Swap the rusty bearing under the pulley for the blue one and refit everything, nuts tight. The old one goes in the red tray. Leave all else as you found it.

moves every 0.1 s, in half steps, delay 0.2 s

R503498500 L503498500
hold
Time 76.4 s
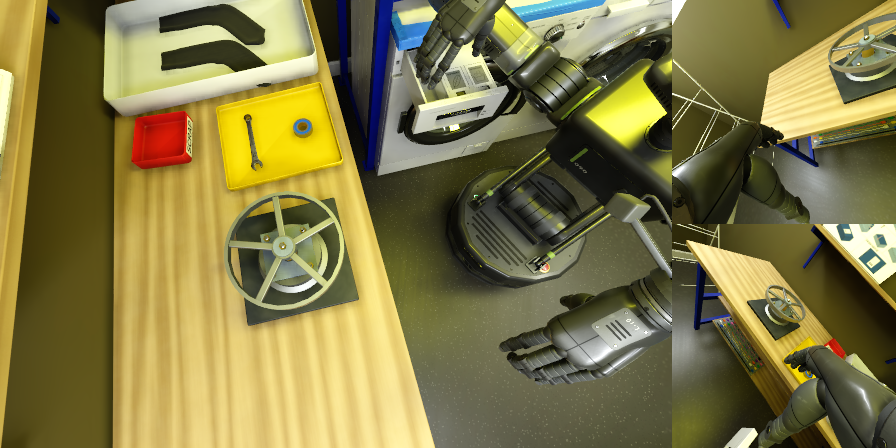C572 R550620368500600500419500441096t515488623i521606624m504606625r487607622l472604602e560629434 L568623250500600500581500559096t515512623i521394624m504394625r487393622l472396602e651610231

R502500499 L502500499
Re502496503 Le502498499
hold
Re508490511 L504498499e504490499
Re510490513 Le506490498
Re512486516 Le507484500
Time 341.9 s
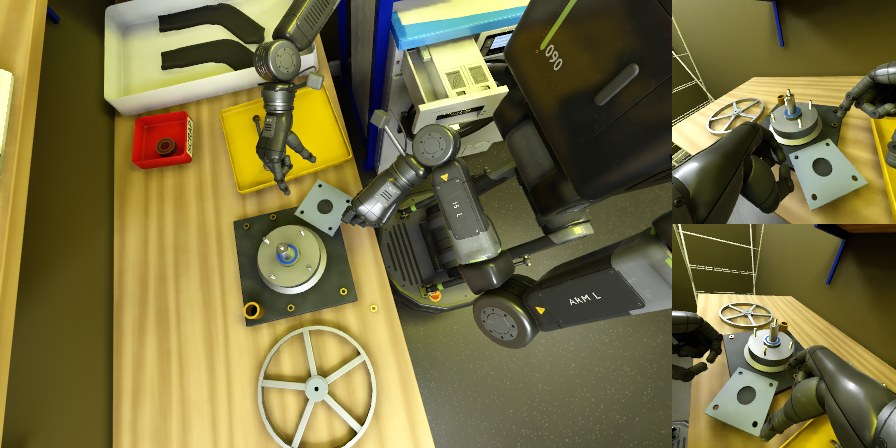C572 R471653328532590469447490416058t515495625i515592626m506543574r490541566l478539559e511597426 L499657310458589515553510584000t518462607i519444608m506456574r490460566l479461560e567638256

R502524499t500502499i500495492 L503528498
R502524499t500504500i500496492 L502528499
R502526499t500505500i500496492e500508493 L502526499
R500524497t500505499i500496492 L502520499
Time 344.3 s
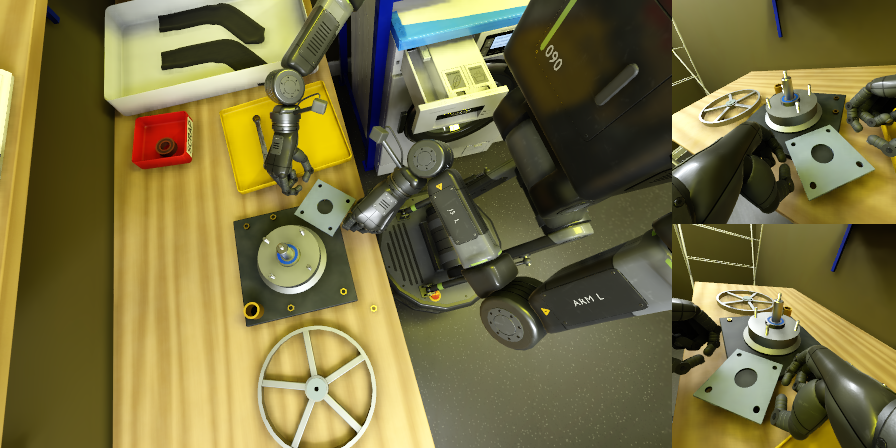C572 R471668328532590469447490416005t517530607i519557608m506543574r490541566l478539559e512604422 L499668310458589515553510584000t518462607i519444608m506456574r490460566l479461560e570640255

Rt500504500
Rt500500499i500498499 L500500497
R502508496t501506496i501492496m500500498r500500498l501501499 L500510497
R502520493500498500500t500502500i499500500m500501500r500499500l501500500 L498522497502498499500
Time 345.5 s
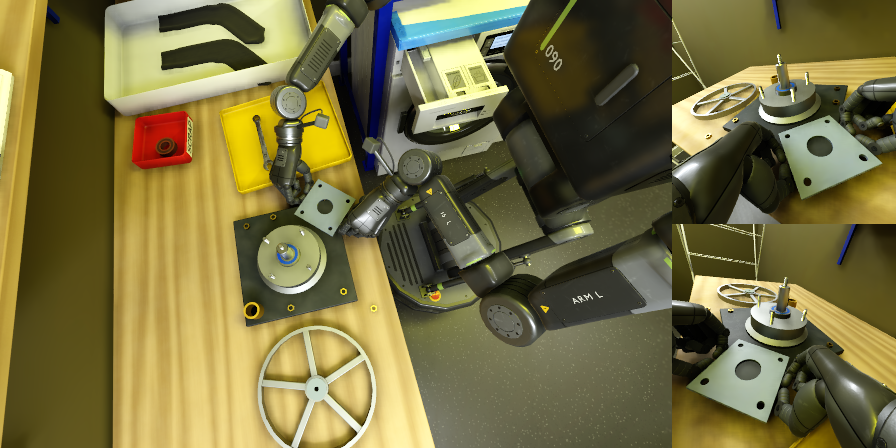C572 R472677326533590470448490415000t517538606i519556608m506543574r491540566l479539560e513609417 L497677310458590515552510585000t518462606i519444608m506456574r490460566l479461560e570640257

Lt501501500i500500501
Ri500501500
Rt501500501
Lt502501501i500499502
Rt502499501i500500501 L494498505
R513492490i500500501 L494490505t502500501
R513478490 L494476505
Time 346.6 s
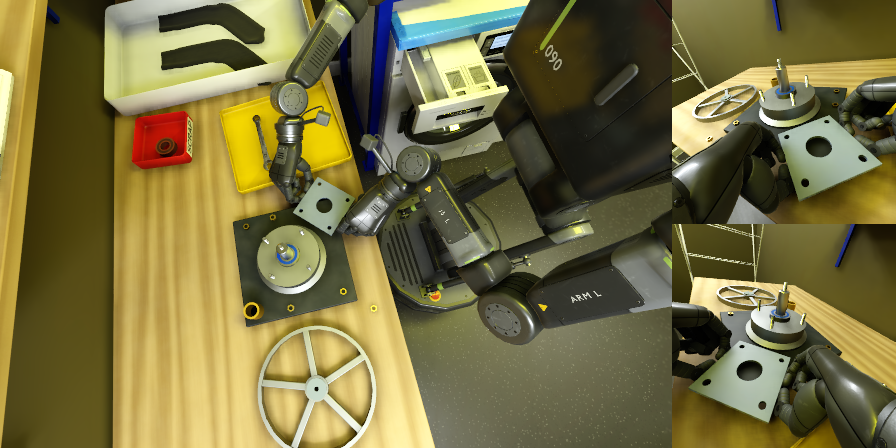C572 R472673326532590469447490416000t517538606i519556608m506543574r491540566l479539560e513607419 L496673310459590514552510585000t517462606i519444608m506456574r490460566l479461560e570640257

R518404494499512498500e495446536 L490400497501516502500e467480482
R517408493499514498500 L488404494500516500500e465478483
R515420486499516498500t503499501 L482416486500520500500t503500500e468476474
R511436477500520500500 L477432475500524500500e476472458
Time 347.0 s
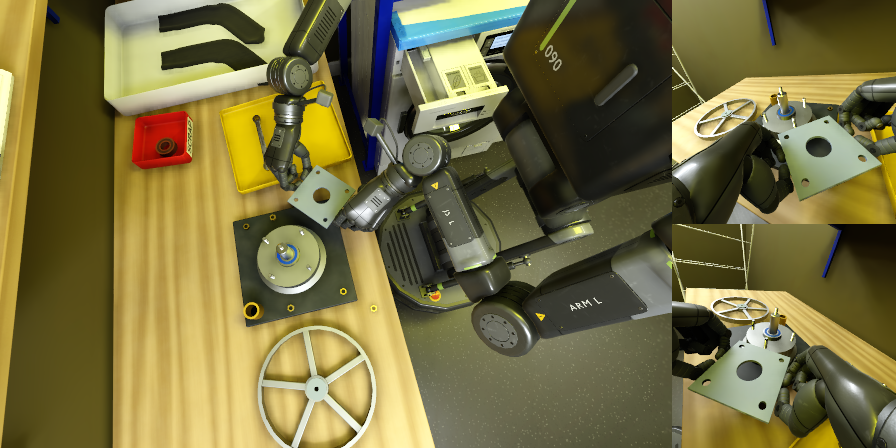C572 R472658327529590467441490420000t517538606i519556608m506543574r491540566l479539560e511597426 L495658309459590518558510581000t517462607i519444608m506456574r490460566l479461560e565637253

R505458464502522499500 L470454463501526502500i499499500e487470442
R501474454502524499500 L463470453501528502500
R498488447500526500500 L458486447502530499500
R496492444498530501500t503498501 L456490443500532500500
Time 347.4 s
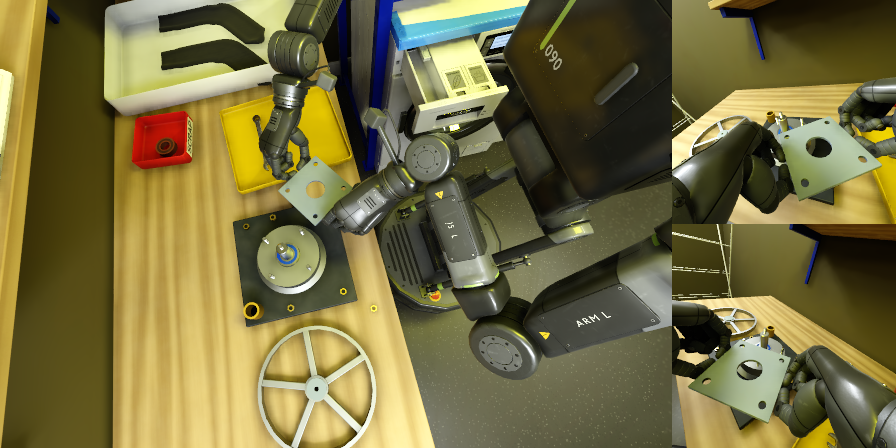C572 R472645325524590463430490429000t517538606i519556608m506543574r491540566l479539560e510591429 L492645304463590523569510571000t517462606i518444608m506456574r490460566l479461560e561632244

R494494442498530501500i500500501 L454492445501534502500t504501501i500500501
R496490441498530501500 L454490445501534502500
R495490439498530501500 L454490445501534502500
R496490438498530501500 L455490446501532502500e504448442
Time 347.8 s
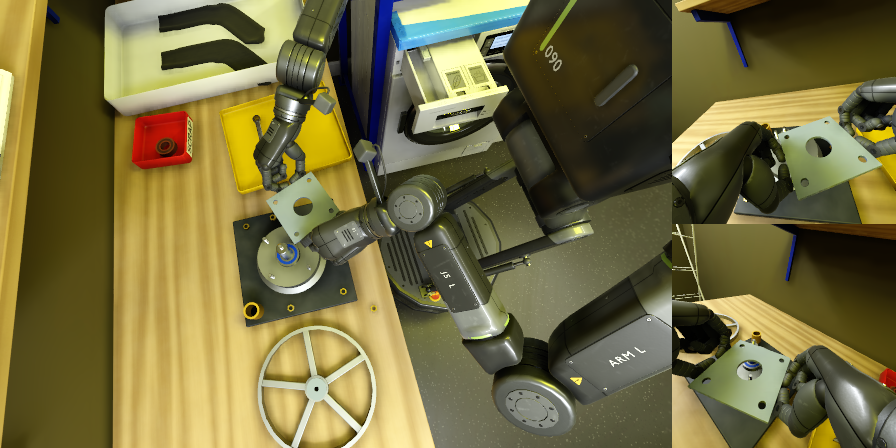C572 R469644317518590460419491443000t517538606i519556608m506543574r491540566l479539560e508596423 L485644293468590529581510558000t517462606i518443608m506456574r490460566l479461560e564624229

R495492439498530501500 L456490451501532502500t504501501
R494492442498530501500 L457490455501532502500
R496490448498524501500i500501500 L464490465501528502500
R499492458498516501500 L473492477501520502500i500500499
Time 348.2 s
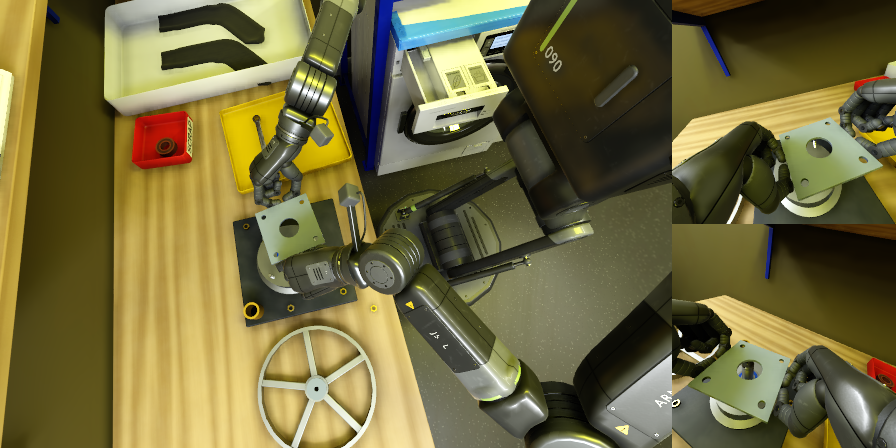C572 R465644307508590457407491464000t518538606i519556608m506543574r491540566l479539560e506603413 L475643279476590536592510537000t517462606i518444608m506456574r490460566l479461560e566614216

R501492472498510501500t502499501 L485494494501512502500t504501501
R506492481 L494494505
L500492513500504500500
L501492514
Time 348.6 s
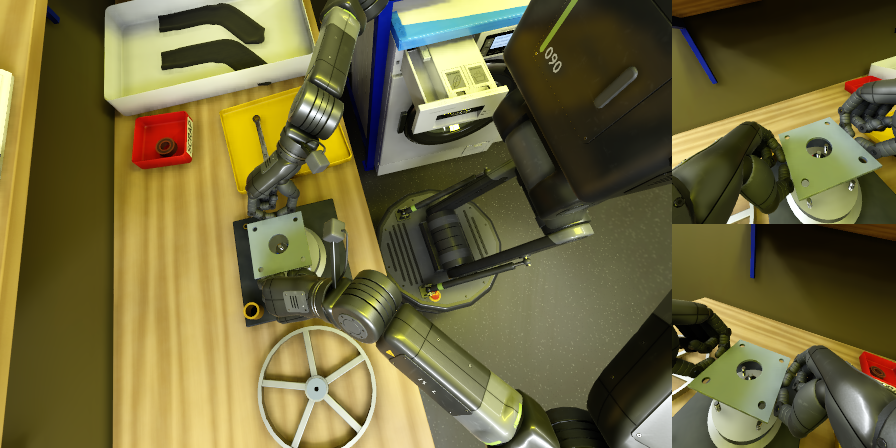C572 R463644300502590456403490477000t518538606i519556608m506543574r491540566l479539560e506607404 L469643272481590540596510524000t517462606i519444608m506456574r490460566l479461560e566608212

R507494490
Rt503499501 Lt505501501i500500501
hold
R507496490 L502498516
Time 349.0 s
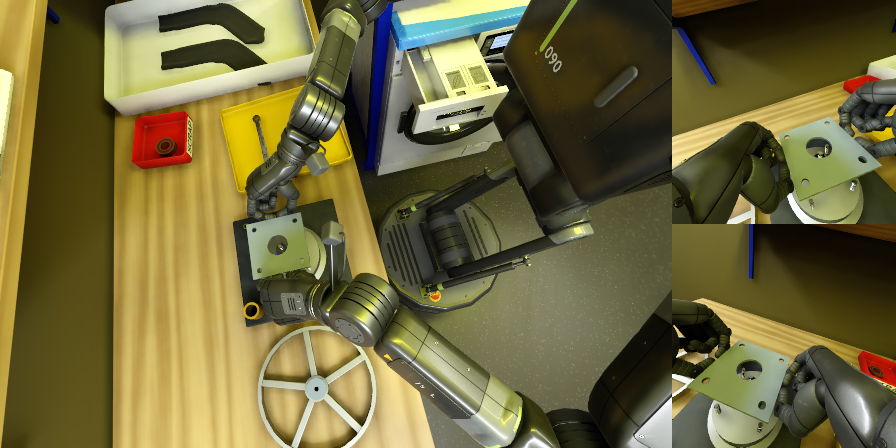C572 R463643300501590456403490478000t517538606i519556608m506543574r491540566l479539560e505608404 L469643271482590540597510523000t517462606i519444607m506456574r490460566l479461560e566608211

R507504492500498503500 L503506518501500504500
R508514494498498504500 L503514520
R508522494498498504500 L503522520501500504500
R507528492e505510494 L503530518
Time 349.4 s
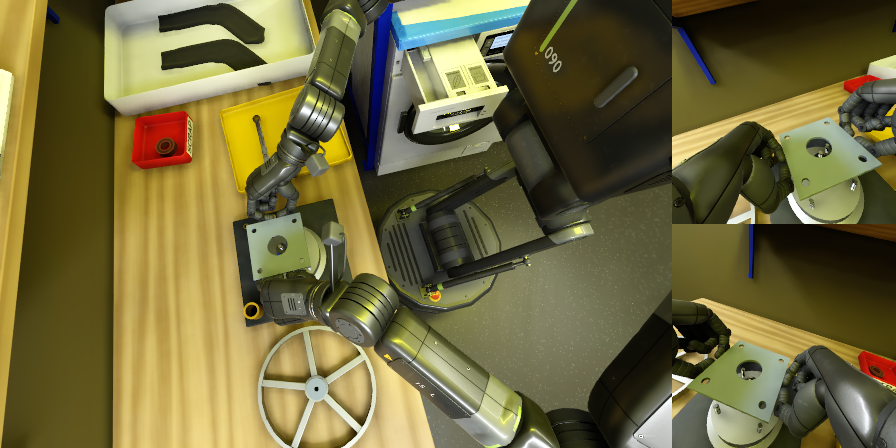C572 R463644300501590456403490478000t517538606i519556608m506543574r491540566l479539560e506608404 L469643271481590540597510523000t518462606i519444608m506456574r490460566l479461560e566608212

R507536490e506512491 L502540516
R507542490 L502544516
R507538490 L502538516t504501501
R507524490 L502526516
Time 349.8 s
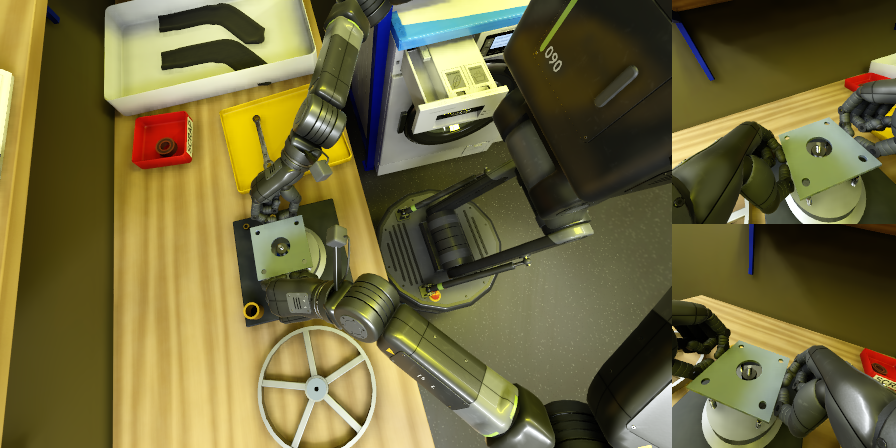C572 R463650300500590456403488477000t517538606i519556608m506543574r491540566l479539560e507610404 L469649272479589540596512524000t518462606i519444608m506456574r490460566l479461560e568612213

R509510488 L501512514
Rt503499502
R507496490
hold
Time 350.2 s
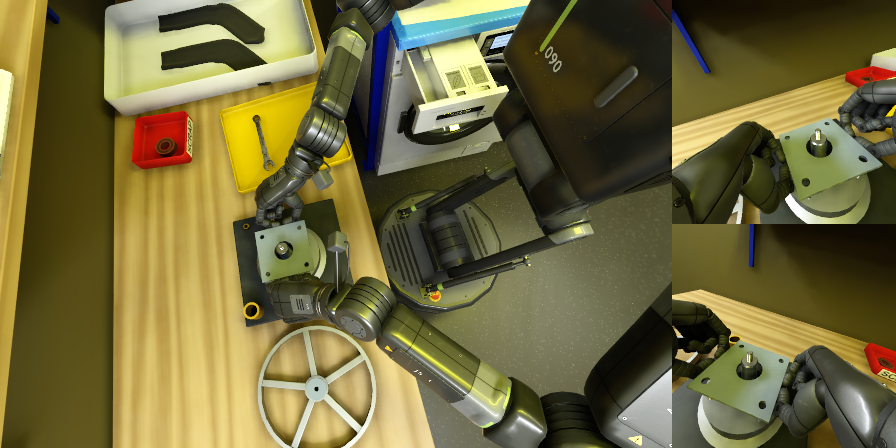C572 R463657300500590456403488477000t517538606i519556608m506543574r491540566l479539560e509613404 L469657272479589540596512524000t518462606i519444608m506456574r490460566l479461560e569614215

hold
Rt503499501 Lt504500501i500499500
hold
R507494490500498503500 L502498516
R507498490498498504500 L504502515501502504500
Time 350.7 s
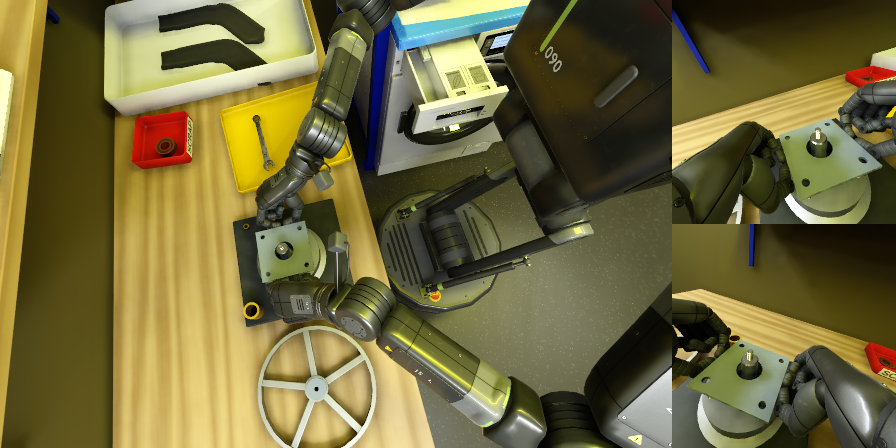C572 R463658300500590456403488477000t517538607i519556608m506543574r491540566l479539560e510613404 L469657272479589539596512524000t518462606i519444608m506456574r490460566l479461560e569614215

R507504490498498504500t503499500 L504508515
R507506490498498504500 L504510515501500504500
R507508490 L501510514
R507508490 L501508514i499500499
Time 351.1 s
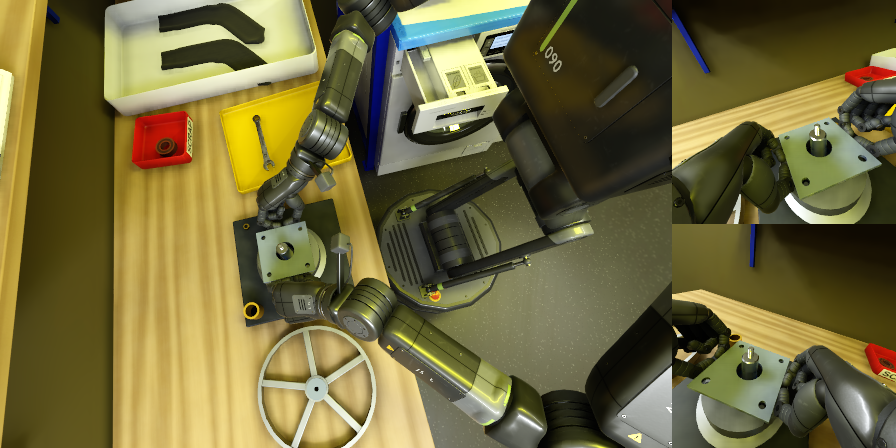C572 R463659300498590456404487477000t517538607i519556608m506543574r491540566l479539560e510614404 L469658272478589540596513524000t518462606i519444608m506456574r490460566l479461560e570615215

R507504490i500499500 L501504514t503501500
hold
L501496514
Ri500500499 Lt501497499i500502499m500500499
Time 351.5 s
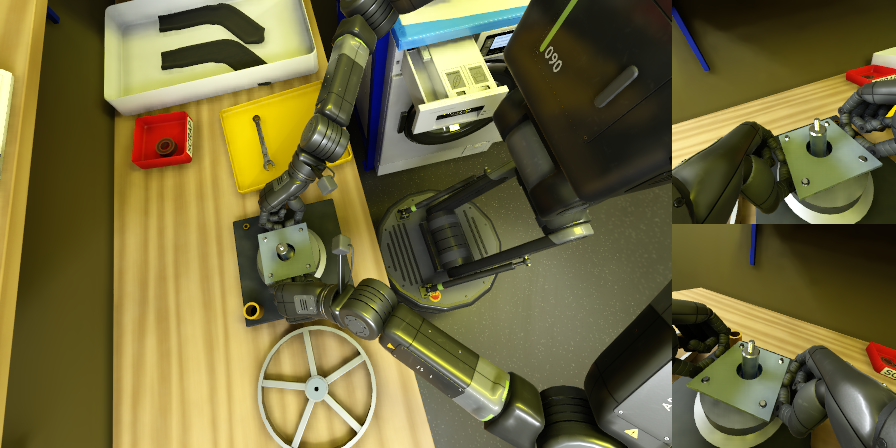C572 R463662300497590456404486477000t518538606i519556608m506543574r491540566l479539560e511616403 L469661272477589539596514524000t517462606i519444607m506456574r490460566l479461560e570617216

Lt501493497i501506498m500500497r500500497l501500497
R507494490 L501496514t502490495i502509496
R506500491 L501500514m500500497r500500497
R507504490t503499500 L504506515t501495498i501505498m500500497r500500497l501500497
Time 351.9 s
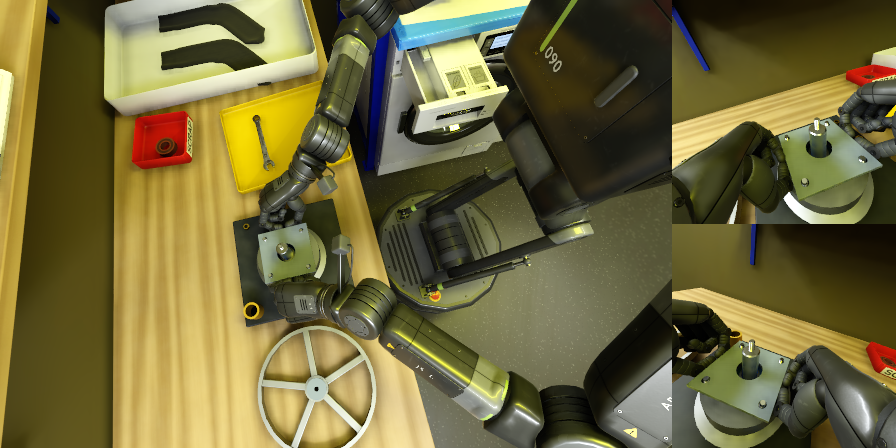C572 R463662300497590456404486477000t518538606i519556607m506543574r491540566l479539560e511616403 L469661272477589539596514525000t517459604i519445606m507456572r490460564l479461558e570617216

R507506490 L504508515t501498499i500503499m500500497
R507506490i500500501 L504508515t501499500i500502500m500500497r500500497l500500498
Rt501502499i500498499m500500499r500500499 Lt501500500i500501500m500500497r500500497l500499498
Rt501507497i501494497m500500497r500500497l500500497 L504500515t501501500m500500497r500499498
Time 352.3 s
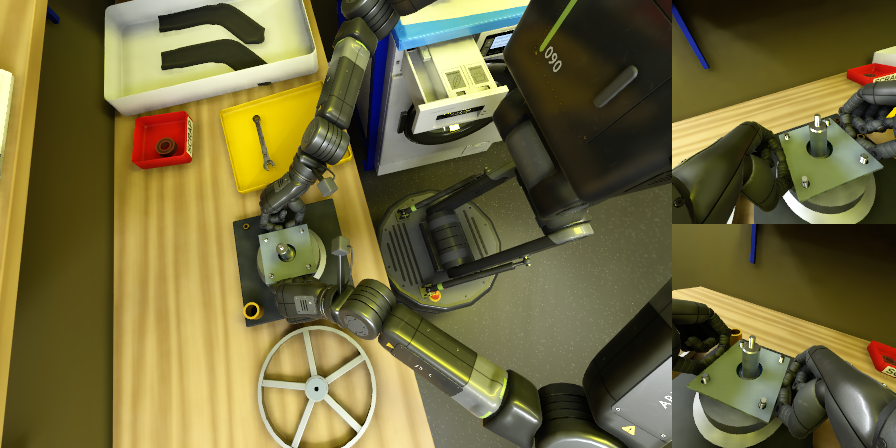C572 R463664300497590456404486477000t518537606i519556607m506543574r491540566l479539560e512616403 L469663272477589540596514525000t517458605i519446606m507456569r490460561l479461555e571617217

R507496490t502510495i502491495 Li500500501m500500499l500499500
Rm500500497r499500497l501500497 Lt501502501m500500501r499499501l500500501
Rt501505498i501494498m500500497r499500497l501501498 Li499499501m500500503r499499502l500500502
Rt500503499i500496499m500500497r500500497l501501498 Lr500500503l500500502
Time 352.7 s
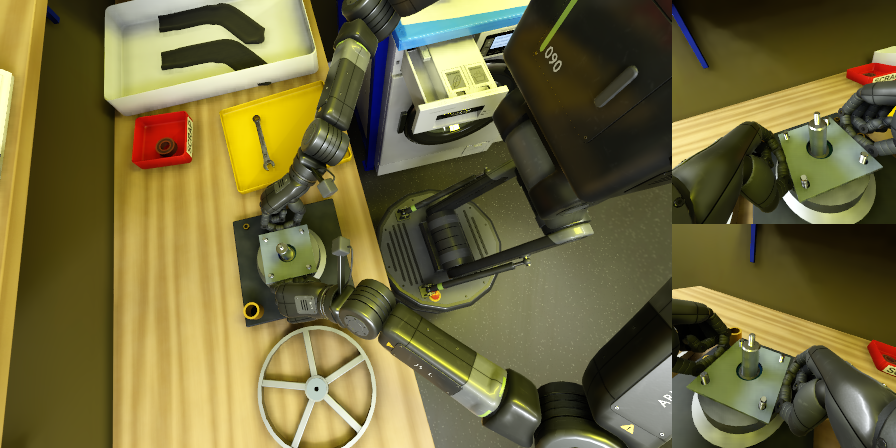C572 R463664300497590456404486477000t518542604i520554606m506543571r491540563l479539557e512617403 L469664272476589540596514525000t517459605i519446606m507456566r490459559l479460553e571618217

Rt500502500i500498500l500500498 Li500499501m500500502
R506494498t501500500i500499500 L505498506t501503501i500498501m500500502r500500502l500500501
R503494510t500495502i499504501m500500502r500500502l501500502 L506496495t500506502i499495501m500500502r500500502l501501502e502488489
R497494520503500500500t500490502i499509501m500501504r500499503l501498503 L506496485497504500500t500509503i499492501m500500502r500501503l501502503
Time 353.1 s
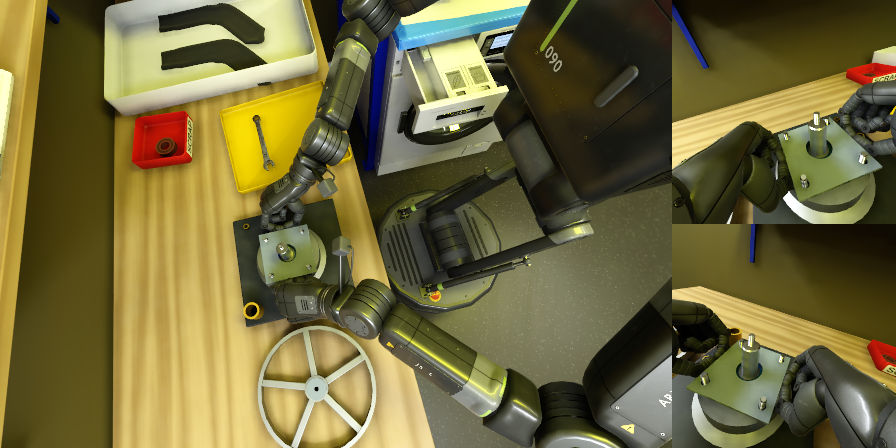C572 R463664300497590456404486477000t517542604i519554606m506544568r490540560l479540554e512617403 L469664272476589540596514525000t517459605i519445607m507456569r490459562l478460555e571618217

R492496523508500501500t500489503i499510501r500500502 L505496479494504499500t500508501i499492500m500500502r500501503
R487500520514502502500t500493501m500500502r500500502l500500502 L501498482489506498500m499500502r500500502l500500502
R481504519522504503500t500497500m500500502r500500502l500500501e478480487 L497502482482506496500m499500503
R479508518531504502500m500499502l500500501 L493504480478510494500m500500502
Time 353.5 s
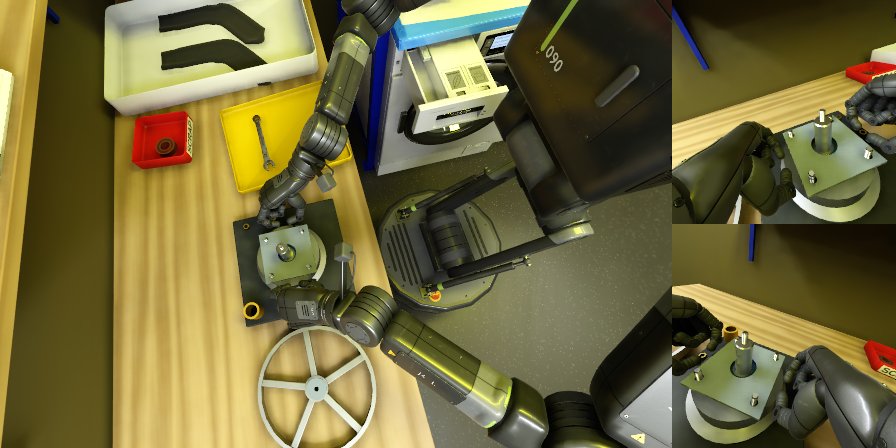C572 R462664304497591458404486476007t518531607i518563608m506544572r491540563l479538557e512616405 L470663269478590538596515522007t517469607i518437607m507456572r490460565l479462559e571615215

R473508520537504503500r500500502l500500501 L491506477472514493500
R474508519537504503500 L491506474470516493500
R474506519535506504500l500501501 L492506476467516492500
R482506516530504503500 L492504476470514493500
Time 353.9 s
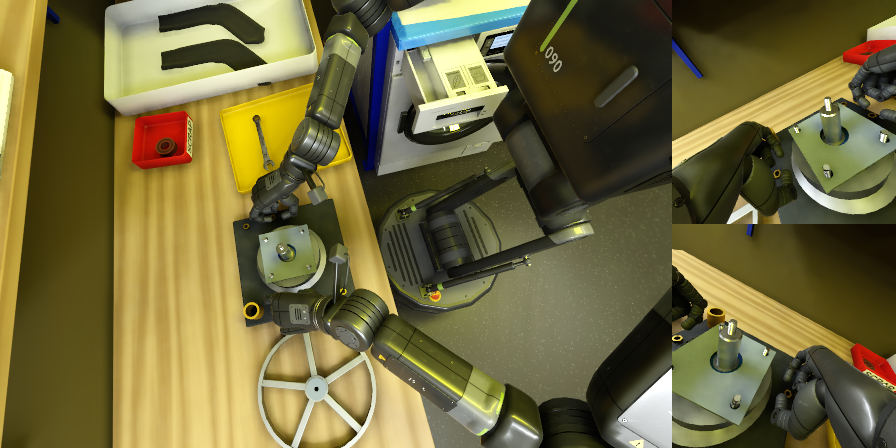C572 R457666308495598479403489476009t517530607i518565608m506543574r491540566l479538559e507612401 L468665264484596525598514512009t518470607i518435607m506456574r490460566l479461559e567612214

R487504512521502502500 L493504480472512493500
R493502508511502502500 L494504485478510494500
R498500504 L496502491485508496500
R500498503503500500500 L498500494490504497500
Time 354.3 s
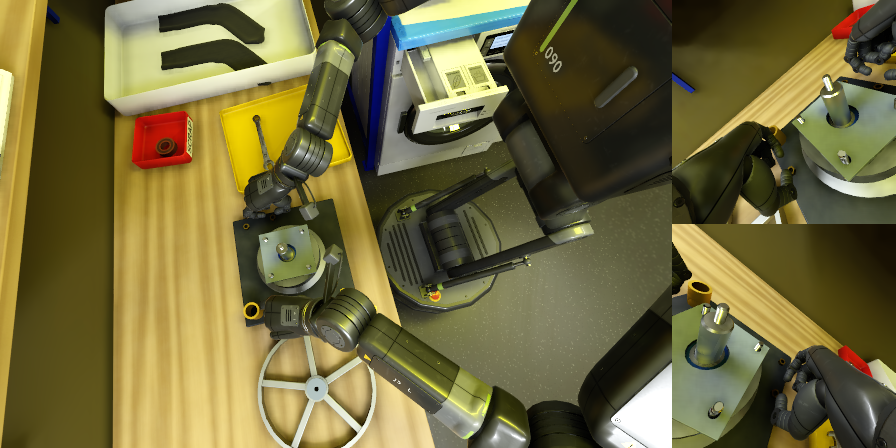C572 R453668311493600497403492477009t517530607i518565608m506543574r491540566l479539559e504609395 L467667259490599506600510501009t518470607i518435607m506456574r490460566l479461559e562608214

hold
R501498502500500500500
hold
hold
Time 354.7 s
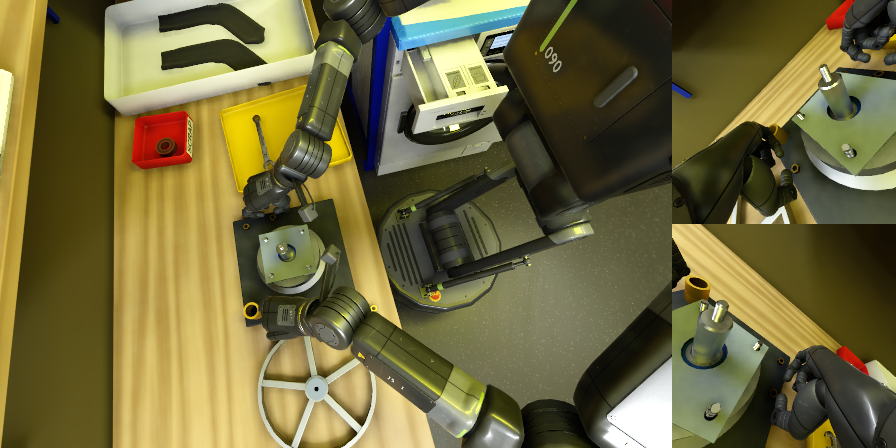C572 R452668312493600499403492477009t517530607i518565608m506543574r491540566l479539559e504609394 L466667257492600501600508497009t518470607i518435607m506456574r490460566l479461559e560607214

L501498502
hold
hold
R502498503 L502496503
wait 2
L501498502
hold
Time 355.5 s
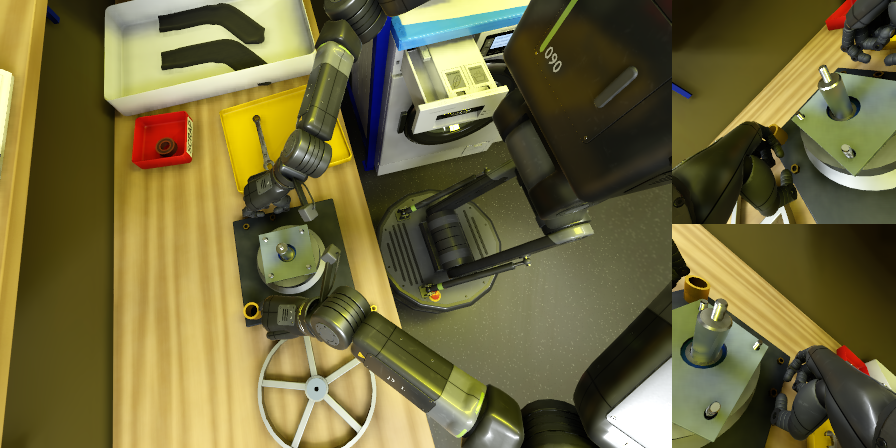C572 R452668312493600498403492477009t517530607i518565608m506543574r491540566l479539559e504609394 L466667258492600501600508497009t518470607i518435607m506456574r490460566l479461559e560607214

hold
R501508502 L501502502498502501500
R502522499500502500500 L500512503498504501500
R502534499 L500522503500504500500
R502536499 L500528500500504500500
R500526500 L500528500500504500500
